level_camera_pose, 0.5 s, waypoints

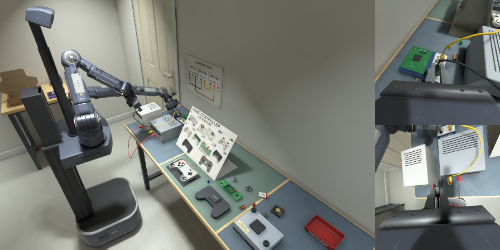R -345 735 1308, 19 88 43, 55 27 -79, 11. L -85 904 1516, 59 61 -53, -66 0 -75, 11. Base. Camera 980, -1 56 83, 100 2 0
R414684577519588543555527421011 L479726629559561447434500425011 B500500500

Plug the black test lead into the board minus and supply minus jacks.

R414684577519588543555527421000 L478727629559562448434500425000
